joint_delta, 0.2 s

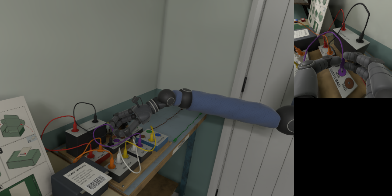R joints 16 2 6 81 -40 -36 95, 962 -134 902, 74 45 -50, 52 -86 0, 4, tips 0 -16 159, 15 9 160, -15 13 160. Torso joints 932. Base. Camera 742 553 1304, 13 -94 -33, -98 -16 8

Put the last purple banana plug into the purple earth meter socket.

R501501500490504507494496t500507497i500494497m500494497 B500500500
